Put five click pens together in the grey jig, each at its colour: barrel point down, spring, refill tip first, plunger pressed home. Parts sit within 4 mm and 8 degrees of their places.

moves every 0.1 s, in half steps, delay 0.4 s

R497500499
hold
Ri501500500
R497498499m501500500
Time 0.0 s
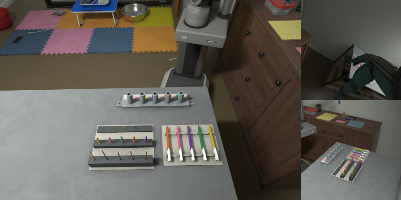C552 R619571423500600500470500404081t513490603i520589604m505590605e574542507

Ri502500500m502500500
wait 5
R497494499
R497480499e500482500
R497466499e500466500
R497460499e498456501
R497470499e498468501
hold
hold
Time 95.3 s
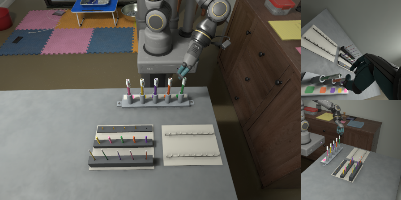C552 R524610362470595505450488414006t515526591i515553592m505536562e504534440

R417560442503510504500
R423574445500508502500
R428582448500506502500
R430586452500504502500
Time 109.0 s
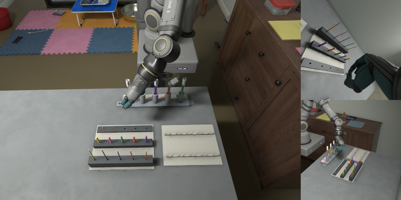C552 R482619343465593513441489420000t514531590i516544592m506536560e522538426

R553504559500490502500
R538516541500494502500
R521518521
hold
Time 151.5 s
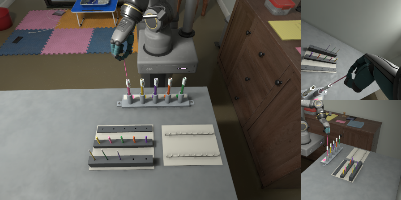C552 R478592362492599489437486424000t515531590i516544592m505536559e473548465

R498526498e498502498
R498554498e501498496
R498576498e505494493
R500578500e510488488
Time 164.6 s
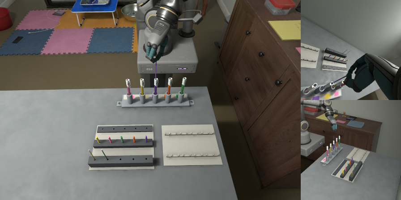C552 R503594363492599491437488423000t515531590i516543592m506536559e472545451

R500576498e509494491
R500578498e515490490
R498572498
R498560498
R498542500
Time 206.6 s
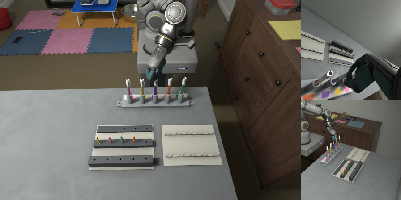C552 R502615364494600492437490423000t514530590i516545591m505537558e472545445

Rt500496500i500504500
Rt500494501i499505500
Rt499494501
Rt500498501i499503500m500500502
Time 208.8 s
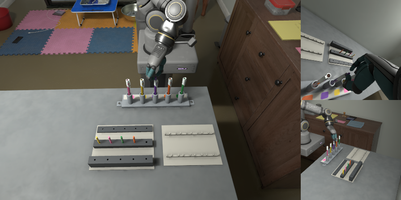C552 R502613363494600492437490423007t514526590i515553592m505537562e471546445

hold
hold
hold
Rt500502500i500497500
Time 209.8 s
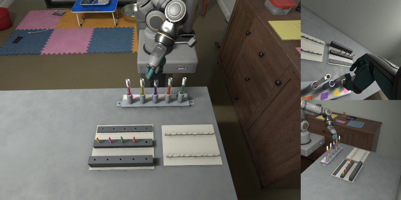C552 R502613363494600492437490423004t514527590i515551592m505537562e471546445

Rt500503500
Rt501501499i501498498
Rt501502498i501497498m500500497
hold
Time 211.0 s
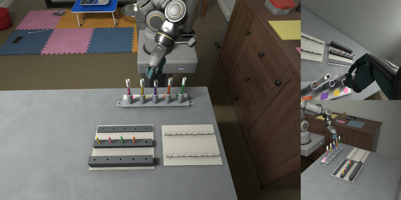C552 R502613363494600492437490423000t515531590i516544592m505537558e471546445

R500508498m500500498
R500508498t501508496i499492495m500501498
R500506498t501509495i498491494
R498506498t502511494i499490493
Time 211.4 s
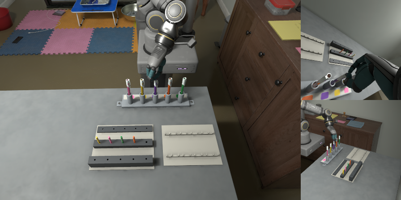C552 R502614363494600492437490423000t515531590i517544592m505537555e471545445

R498506498t503513493i502488492
Rt503514492i503487491
R500506500t504516491i504485490
hold
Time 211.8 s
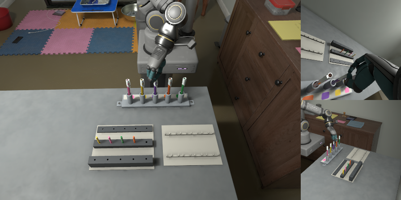C552 R502615363494600492437490423000t514531590i516544592m505538553e472545445

hold
R498506498
hold
hold
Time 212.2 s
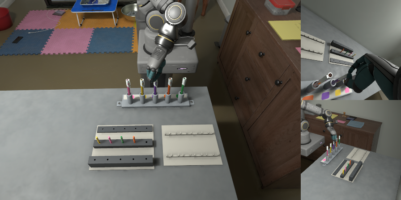C552 R502615363494600492437490423000t514531590i516544592m505538553e472545445

R500504498
R500500498
R498498498
R498498500
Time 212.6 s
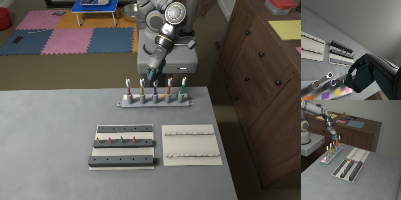C552 R502615363494600492437490423000t514531590i516544592m505538553e472545445

hold
hold
R500500498
hold
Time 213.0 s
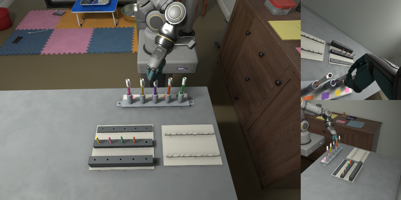C552 R502615363494600492437490423000t514531591i516544593m505538553e472545445

hold
hold
R500498498
R500496498
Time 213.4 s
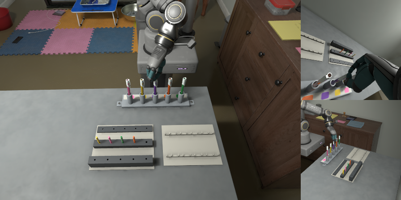C552 R502615363494600492437490423000t515531591i516544593m505538553e472545445

R500494498i504485488
R498492498
R498492498
R500492500
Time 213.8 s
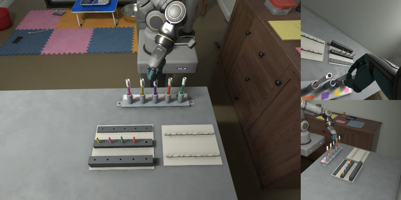C552 R502614363494600492437490423000t515531590i516545593m505538553e472545445

R500490500e490506499
R500490498
hold
hold
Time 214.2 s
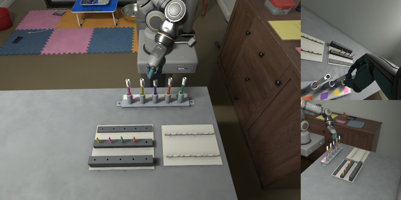C552 R502613363494600492436490423000t515531591i516545593m505538553e471545445

hold
hold
hold
hold
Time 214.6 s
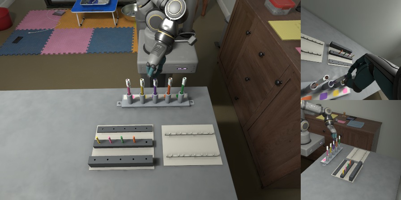C552 R502612363494600492437490423000t515531591i516545593m505538553e470546445

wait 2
R500506498
R500510498
R500510498
Rt502512494i503488491
Rt500504498i501496497
Rt500499500i500501500
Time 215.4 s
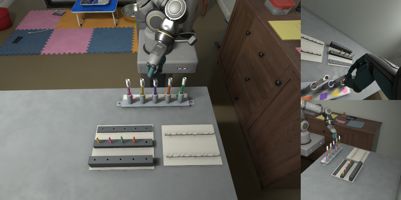C552 R502612363494600492436490423000t515531591i516545593m505538553e470546445

Rt500498500
Rt500497500i499502500
Rt500497500i499504500
Rt500494500i499509499m500500502
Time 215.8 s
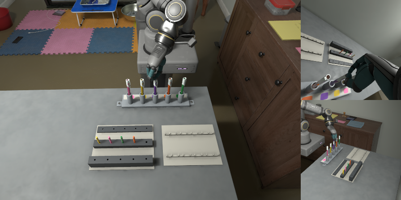C552 R502613363494600492437490423000t515531591i516545593m505538553e471546445

Rt500497500i499507499m500498506
Rm500499507
Rm500499506
Rm500500504
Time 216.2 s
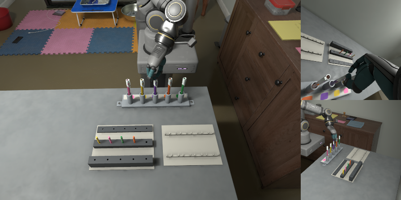C552 R502613363494600492437490423001t515528591i515546593m505538553e471546445

Rm500500503
hold
R498504500
R498508500
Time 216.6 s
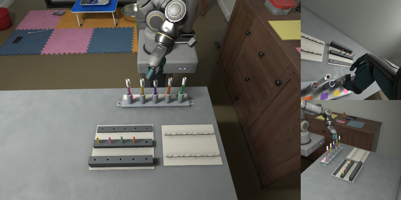C552 R502613363494600492437490423007t515525591i515553592m505536559e471546445

R498504500
hold
R500496498
R500494498
hold
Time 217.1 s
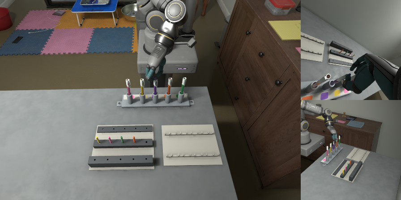C552 R502614363494600492437490423007t515525591i515554592m505536562e471546445

hold
hold
R498504500
R498508500
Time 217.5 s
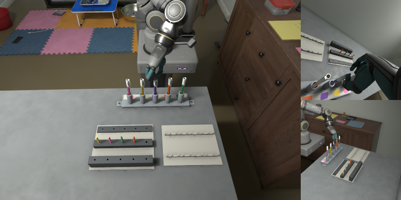C552 R502613363494600492437490423007t515525591i515554592m505536562e471546445

R498506500
R498500500
R498494500
hold
R500496498
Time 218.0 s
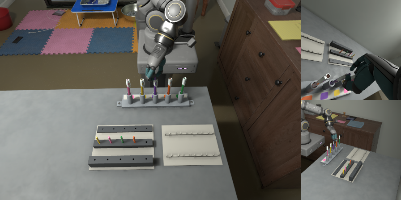C552 R502614363494600492437490423007t515525591i515554592m505536562e471546445

hold
hold
hold
Rt500504500i501495500
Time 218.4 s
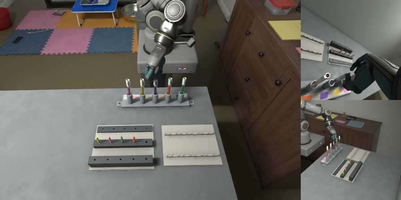C552 R502613363494600492436490423007t515525591i515554592m505536562e471546446

hold
Rt500504500i501495500
Rt500503500i500495500
Ri500495500
Rt500502500i501495500
Rt500503500i501495499
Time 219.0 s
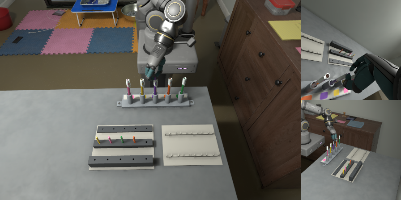C552 R502613363494600492437490423003t515528591i515551592m505536562e471546446

Rt500504500
Rt500501499i500498499
Rt500503497i500497497m500500498
Rm500500497
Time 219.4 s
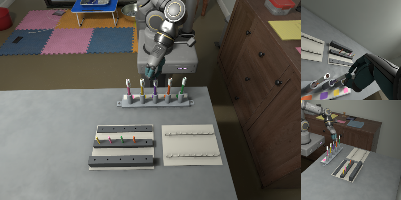C552 R502613363494600492437490423000t515530591i516545592m505536562e471546446

Rt501504498i501495498
Rm500500497
hold
hold
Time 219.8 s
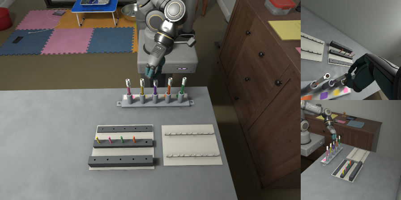C552 R502613363494600492437490423000t514531591i516544592m505536562e471546446

Rm500500498
Rt501508496i501493495
R500504500t501513493i502488492
R500508500t502517490i503485488m500500498
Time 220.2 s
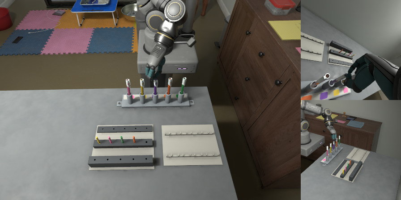C552 R502613363494600492437490423000t515530591i516544593m505536558e471546446

R500510498m500500498
R500508498m500500498
R498508498m500501498
R498508498
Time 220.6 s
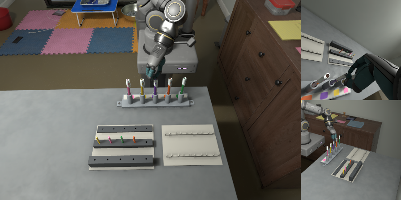C552 R502614363494600492437490423000t515530591i516544593m506537556e471546446

hold
R500506498
R500508500
R500510500
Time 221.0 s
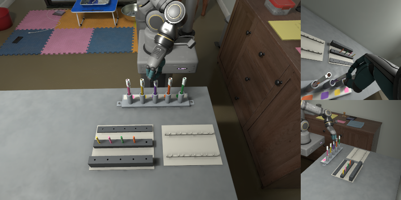C552 R502615363494600492437490423000t515530591i516544593m506537554e471545445

hold
R498512498
hold
hold
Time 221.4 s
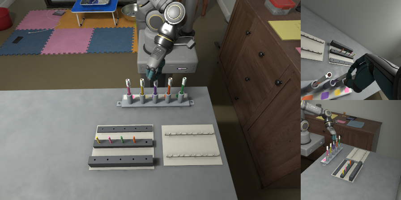C552 R502615363494600492436490423000t515530591i516544592m506538553e472545445

hold
R500510500
R500506500e493504497
R500502500e494504499
R498500498
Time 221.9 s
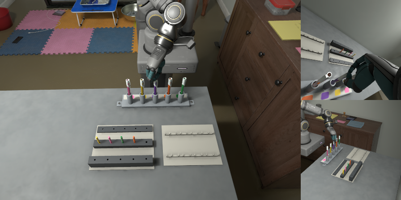C552 R502615363494600492436490423000t515530590i516544592m506538553e472545445

R498498498
hold
hold
hold
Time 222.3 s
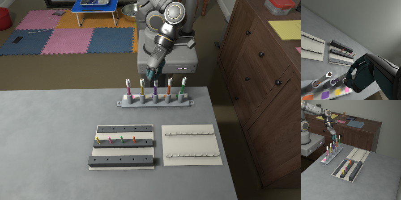C552 R502615363494600492437490423000t515531591i516544592m506538553e471546445

R500498498
R500496498
R500494498
R498494498
R498492498
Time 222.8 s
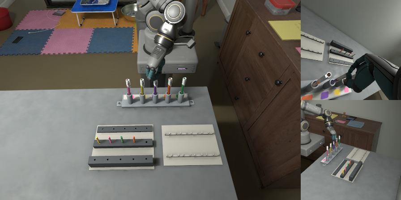C552 R502615363494600492437490423000t515531591i516544592m506538553e471546445

R500492498
R500490498
R500490500
hold
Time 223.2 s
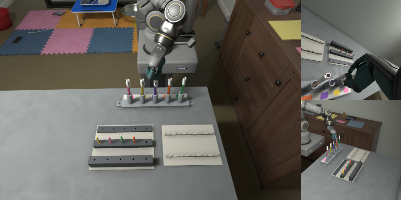C552 R502614363494600492437490423000t515531591i516544592m506538553e471546445

hold
hold
R500504498
R500508498
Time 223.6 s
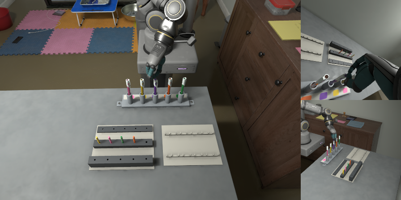C552 R502612363494600492437490423000t515531591i516544593m506538553e470546446

R500510498
R500510498
R500510498
R500510498
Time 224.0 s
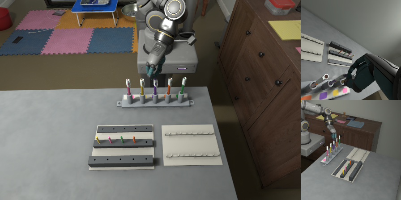C552 R502612363494600492436490423000t515531591i516544593m506538553e470546446

R498510500
R498510500
R498508498
R500508498
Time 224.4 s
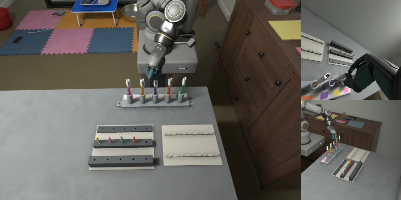C552 R502614363494600492437490423000t515531591i516544593m506538553e471546446

R500508498
R500508500e495502495
R500510500
R498512498
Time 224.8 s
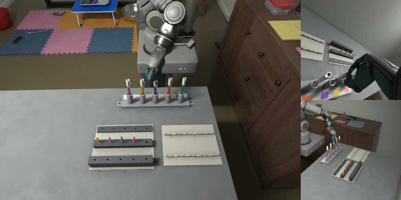C552 R502615363494600492437490423000t515531591i516544593m506538553e472545445

R498514498
R498516498
hold
hold
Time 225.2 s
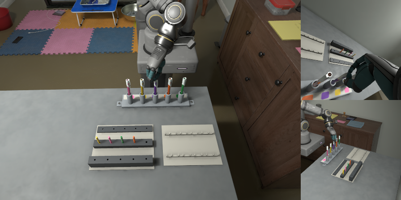C552 R502615363494599492437490423000t515531591i516544592m506538553e471545445

R498510500
R498506500
R498502500
R498500498
R498498498
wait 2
